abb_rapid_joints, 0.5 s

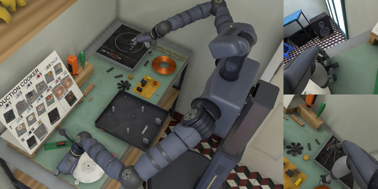R joints 98 58 -107 115 57 -57 61, 548 -223 1022, 0 0 -100, 99 14 0, 96, tips 15 -12 123, 21 106 124, 4 106 125, -13 107 122, -28 104 102. L joints 40 55 -57 80 24 -79 126, 557 514 837, 27 2 -96, 3 -100 -1, 7, tips 18 -31 106, 18 -61 108, 6 -44 63, -10 -42 56, -22 -42 51. Torso joints 757. Base. Camera 24 934 2253, 24 -57 -79, -87 -48 8
T_ROB_R: MoveAbsJ [97.8,57.8,-107.0,114.5,57.3,-56.8,60.6], vmax, fine, tool0;
T_ROB_R: g_MoveTo 96.0;
T_ROB_R: Set_thumb [15.0,-12.1,123.1];
T_ROB_R: Set_index [21.1,105.7,124.2];
T_ROB_R: Set_middle [4.0,106.3,125.3];
T_ROB_R: Set_ring [-12.5,106.7,121.6];
T_ROB_R: Set_little [-28.1,104.4,102.2];
T_ROB_L: MoveAbsJ [39.5,55.4,-57.1,79.6,24.5,-79.3,126.1], vmax, fine, tool0;
T_ROB_L: g_MoveTo 6.5;
T_ROB_L: Set_thumb [17.8,-31.3,105.9];
T_ROB_L: Set_index [18.4,-61.3,107.7];
T_ROB_L: Set_middle [6.3,-44.3,63.3];
T_ROB_L: Set_ring [-10.2,-41.7,56.2];
T_ROB_L: Set_little [-21.9,-41.6,50.8];
Set_torso [757.1];
Set_base [0.0,0.0,0.0];

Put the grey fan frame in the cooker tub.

T_ROB_R: MoveAbsJ [97.9,57.8,-106.9,114.4,57.4,-56.8,60.5], vmax, fine, tool0;
T_ROB_R: Set_thumb [14.9,-12.0,123.1];
T_ROB_L: MoveAbsJ [46.8,49.8,-55.7,81.9,28.8,-99.8,131.0], vmax, fine, tool0;
T_ROB_L: g_MoveTo 12.7;
T_ROB_L: Set_thumb [16.8,-27.3,105.9];
T_ROB_L: Set_index [17.4,-66.6,107.7];
T_ROB_L: Set_middle [6.3,-43.9,73.6];
T_ROB_L: Set_ring [-10.1,-40.7,64.1];
T_ROB_L: Set_little [-21.0,-39.3,56.0];
